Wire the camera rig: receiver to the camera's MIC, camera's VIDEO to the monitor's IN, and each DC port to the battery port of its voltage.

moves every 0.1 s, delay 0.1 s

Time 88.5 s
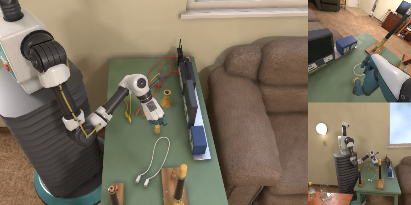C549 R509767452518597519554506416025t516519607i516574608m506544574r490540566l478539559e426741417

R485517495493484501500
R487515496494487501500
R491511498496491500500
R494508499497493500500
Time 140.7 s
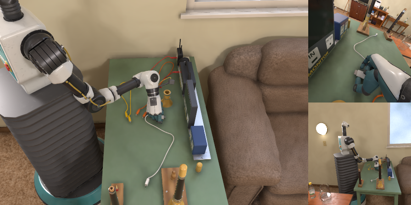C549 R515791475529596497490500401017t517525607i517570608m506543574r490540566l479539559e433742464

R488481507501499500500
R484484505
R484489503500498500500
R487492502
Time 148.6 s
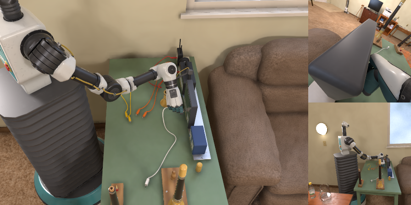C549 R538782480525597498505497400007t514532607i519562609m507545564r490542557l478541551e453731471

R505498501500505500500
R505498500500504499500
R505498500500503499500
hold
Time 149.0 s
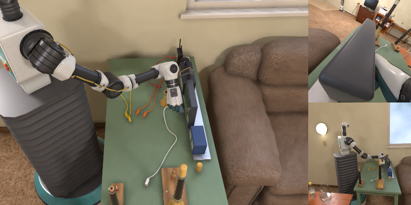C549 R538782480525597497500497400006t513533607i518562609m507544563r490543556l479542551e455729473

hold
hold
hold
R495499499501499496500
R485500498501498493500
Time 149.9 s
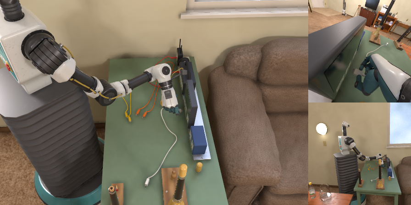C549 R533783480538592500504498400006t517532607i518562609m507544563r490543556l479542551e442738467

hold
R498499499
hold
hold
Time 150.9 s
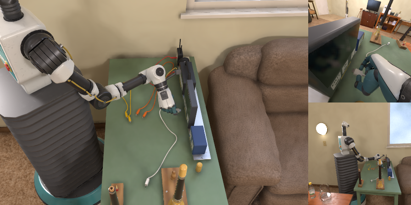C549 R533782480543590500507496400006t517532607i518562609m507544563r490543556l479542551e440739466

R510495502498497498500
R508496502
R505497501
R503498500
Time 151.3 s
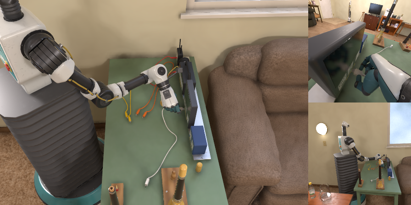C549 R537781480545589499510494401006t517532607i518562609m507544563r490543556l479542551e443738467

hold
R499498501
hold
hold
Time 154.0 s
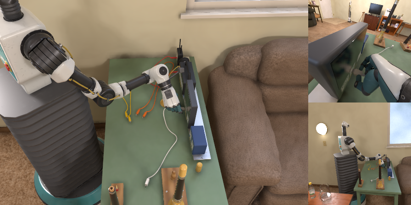C549 R538781481545589499510494401006t517532607i518562609m507544563r490543556l479542551e444737468

R504498501500501500500
R505498501500502499500
R505498501500503499500
R506498501500503499500
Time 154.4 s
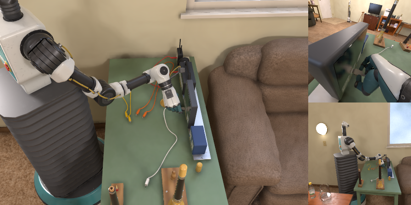C549 R539781481545589498507494400006t516533607i518563609m507544563r490543556l479542551e446736469

hold
R506498501500501500500
R504498501500501500500
hold
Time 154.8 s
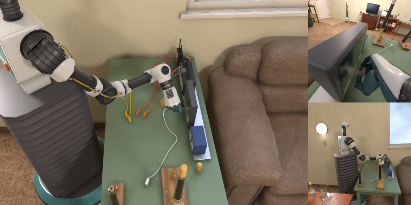C549 R540781481545589497505494400006t517533607i518563609m507544563r490543556l479542551e447735470

R502498501
hold
hold
R502497501
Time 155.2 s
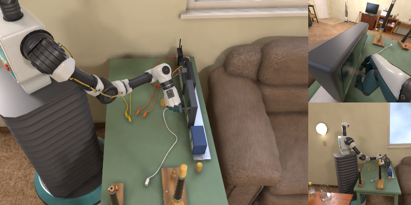C549 R540781481545589497504494400006t517533607i518563609m507544563r490543556l479542551e447735470

hold
R502496501
hold
R502496501
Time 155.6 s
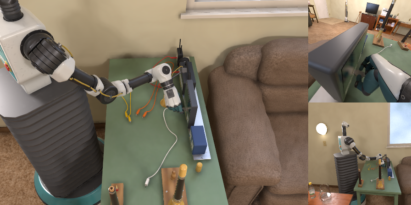C549 R540781481545589497504494400006t517533607i518563609m507544563r490543556l479542551e447735470

R502496502
hold
R502497501
hold
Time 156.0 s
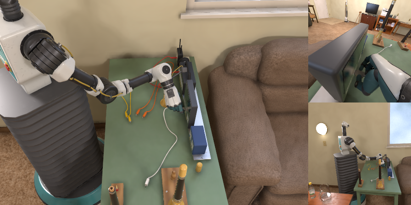C549 R540781481545589497504494400006t517533607i518563609m507544563r490543556l479542551e447734470

hold
hold
R501497501
R500497501
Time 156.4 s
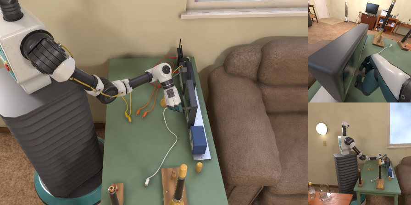C549 R540781481545589497504494400006t517533607i518563609m507544563r490543556l479542551e447734470

hold
R499498501
R498498501
hold
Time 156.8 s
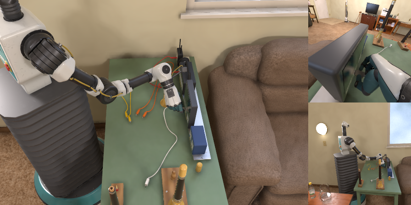C549 R540780481545589497505494400006t518533607i518563609m507544563r490543556l479542551e447735470

hold
hold
hold
hold
hold
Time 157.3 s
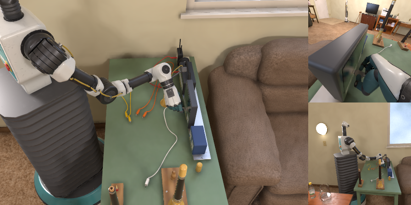C549 R540780481545589497505494400006t518533607i518563609m507544563r490543556l479542551e447735470

R492498499500499499500t503525482i507471478m500501499l500500499
R486499497500498499500t502522486i506474482
R481503491500497501500t501518489i505477486
R482507485500498504500t500516491i504479488
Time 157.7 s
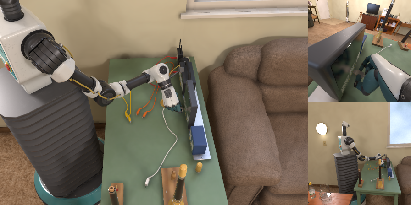C549 R536781480545589498507494400007t519532607i518562609m507545562r490543556l478542550e442738467

R485511481500499505500t500515491i504482489
R490512483500500505500t499514491i503483490
R493513488499500504500t500514491i503485491
R496513493499500503500t500514492
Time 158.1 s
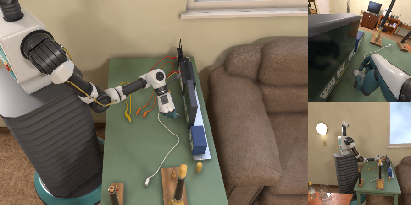C549 R531787473539592498509494401007t517531607i522560610m507545562r490543556l478542550e440741461

R497512497t501513493i500486492
R498508499t501512493
R498504500t502513493
Rl500500501
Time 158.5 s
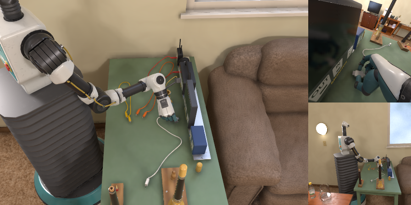C549 R531791472538592498509494401007t518531607i522560610m507545562r490543556l478542550e440741461

Rt501509495i498489493m500499503r500499502
Rt500502498i497498496m500499506r500499504l500499503
Rt499496500i496505498m500498508r500497507l501497506
Rt499495500i498506498m500500506r500498507l501498507
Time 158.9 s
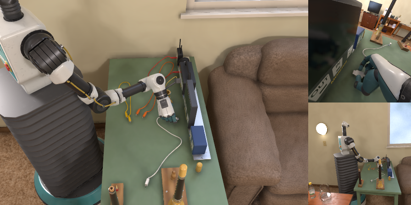C549 R531791472538592498509494401008t518530607i519563608m507544569r490540562l479540555e440741461

Rt499495501i498506500m500500506
Rt500498500i499503500l500500503
Rt500500499i499500500r500500502
Rt500501499
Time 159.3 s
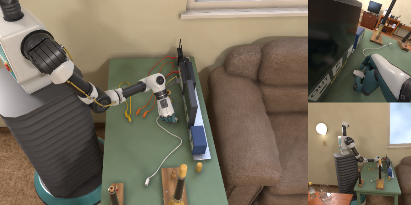C549 R531791472538592498509494401014t517527607i517567608m507544574r490540566l479539559e440741461

hold
hold
R497500500502503500500
R495503500504505500500
R495503500505505500500
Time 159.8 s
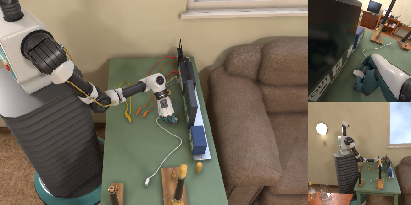C549 R530792472538593499505497400013t517527606i517567608m507544574r490540566l479539559e440741461

R495502499504504500500
hold
R498499500
hold
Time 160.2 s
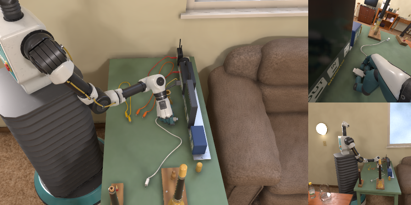C549 R529793472538593501502500400013t517527606i517567608m507544574r490540566l479539559e439741461

hold
Rt500504500i500495500
hold
Rt500504500i500495500
Rt500501500i500499500
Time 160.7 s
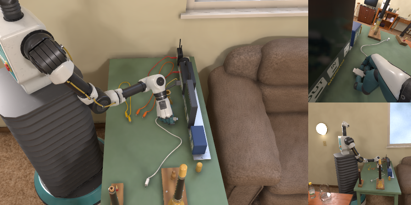C549 R529793472538593501502500400008t517530607i518563608m507544574r490540566l479539559e439741461

Rt501501499i501497499r500500499
Rt501505497i501493497m500500497r500500497l500500497
Rt501508497i502491496l501500497
Rm500500497r500500497
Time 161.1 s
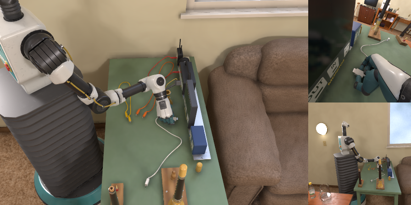C549 R529793472538593501502500400007t518531606i518562608m507544572r490540564l479539557e439741461

R499499500i501491496m500500497r500500497l501501498
R499500500t500508497m500500497l500500498
Ri501491496m500500497r500500497l500500498
Rm500500497r500500497l500500498
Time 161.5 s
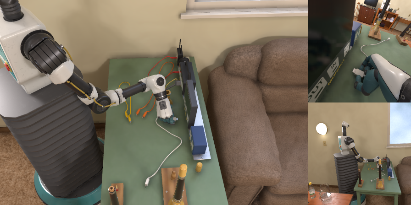C549 R529793472538593501502500400007t518531607i518561608m507544568r491540561l479540555e439741461

hold
Rm500500497r500501497l500501498
hold
hold
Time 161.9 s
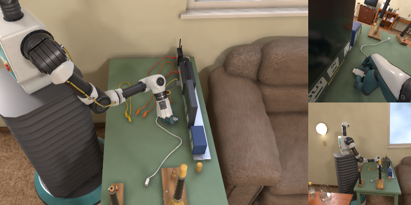C549 R529793472538593501502500400007t518531607i518561608m507544564r491541557l479541552e439741461

Rm500501498r499501499l500501499
hold
Rt501515492i503485492m500501500r499502500
Rt503525485i505477484m500500502l500500501
Rt504530479i507472478m500500501
Rl500500499
R499496501t504530479m500500499r500500499
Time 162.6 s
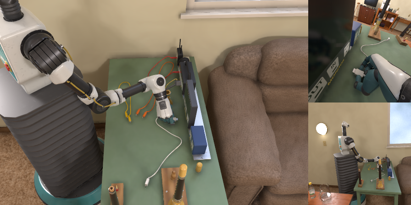C549 R529793472538593501502500400007t518531607i518562608m507545564r490543557l478542552e439741461

R499491502
R500484505500499499500m500500499
R503479509500496499500
R506478513500494500500
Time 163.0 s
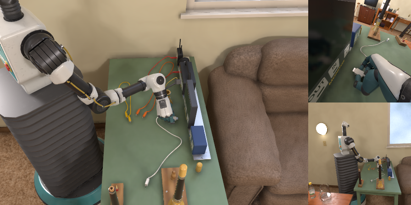C549 R529789473538592501503500400007t520532607i518562608m507545563r490542556l478542551e439741461

R508481515500492500500
R510487513500493500500
R512491510500495500500
R512494506
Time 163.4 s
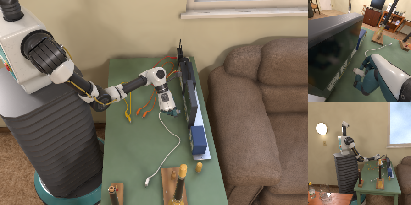C549 R533783479538593505512500401007t520532607i518562608m507545563r490542556l478542551e442739464

R510497503500499500500
R506498502
R502498501
hold
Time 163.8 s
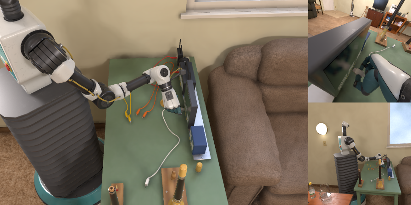C549 R537783480537593505514500401007t520532607i518562608m507545563r490542556l478542551e444737465

hold
R499498500
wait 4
R500498500499497499500
R501498500498495499500
R501498500
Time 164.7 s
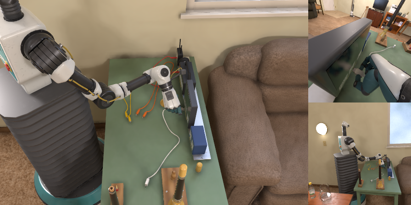C549 R537783480538592506516500401007t520532607i518562608m507545563r490542556l478542551e444738465

R502498500
R502498500
R502498501
R502498501
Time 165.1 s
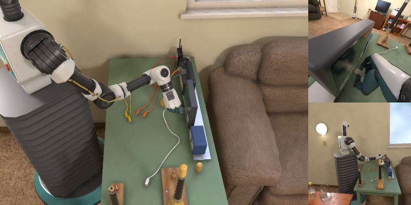C549 R539783480538593505518499402007t520532607i518562608m507545563r490542556l478542551e445737465

hold
R502497500
hold
hold
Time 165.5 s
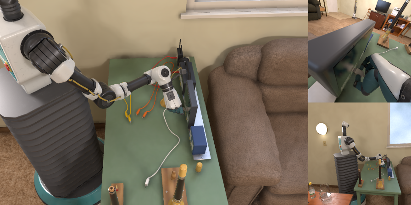C549 R539783480538593506518499402007t519532607i518562608m507545563r490542556l478542551e445737465

hold
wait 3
R502498501
R503497501500502500500
R503497501500503500500
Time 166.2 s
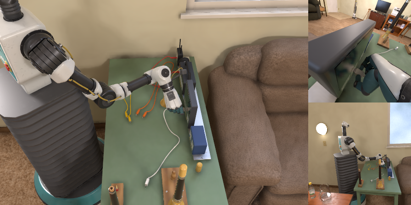C549 R539783480537593505517499401007t519532607i518562608m507545563r490542556l478542551e446737466

R504497501500503500500
R505497501500503500500
R505496501
R504497501500502499500
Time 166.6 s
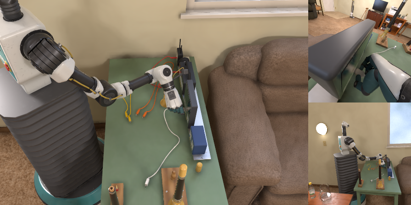C549 R540783480537593504513499401007t519532607i518562608m507545563r490542556l478542551e447735467

R504497501500502499500
R504497501
hold
hold
